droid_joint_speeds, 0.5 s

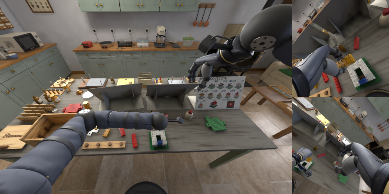R joints 119 60 -86 123 87 -85 56, 461 -204 482, 0 0 -100, 99 14 0, 43, tips 15 18 124, 24 76 125, 6 75 125, -10 41 66, -21 39 59. L joints 65 8 -91 103 28 -95 95, 468 -67 157, -1 0 -100, -100 -5 1, 25, tips 16 -26 125, 24 -66 125, 7 -66 125, -10 -43 56, -22 -42 51. Torso joints 794. Base. Head 0 43. Camera 133 -1 711, 73 0 -68, 0 -100 0

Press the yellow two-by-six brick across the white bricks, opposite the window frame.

[0.00, 0.01, 0.00, 0.00, 0.00, 0.00, 0.00, 0.55, 0.000, 0.000, 0.000, 0.000, 0.000, 0.000, 0.000, 0.000, 0.000, 0.000, 0.000, 0.000, 0.000, 0.000, 0.000, -0.13, -0.13, -0.11, -0.27, -0.14, 0.13, 0.08, 0.89, 0.000, 0.000, 0.000, 0.000, 0.000, 0.000, 0.000, 0.000, 0.000, 0.000, 0.000, 0.000, 0.000, 0.000, 0.000, 0.001, 0.000, 0.000, 0.000, 0.00, 0.00]
